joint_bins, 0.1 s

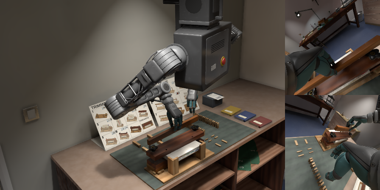R joints 27 86 -83 120 105 -38 -98, 199 -302 176, 0 0 -100, -28 96 0, 58, tips 15 10 124, 24 83 125, 7 83 125, -10 40 66. L joints 46 24 -97 118 79 -94 -99, 137 44 223, 0 -1 -100, 96 -28 0, 12, tips 15 -35 126, 22 -62 127, 4 -62 127, -10 -40 66. Torso joints 756. Base. Camera -661 1316 1059, 57 -72 -39, -80 -60 -6

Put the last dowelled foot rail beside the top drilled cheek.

128 128 128 128 128 128 128 153 128 128 128 128 128 128 128 128 128 128 128 128 125 128 124 127 123 131 128 0 128 128 128 128 128 128 128 128 128 128 128 128 128 128 128 128
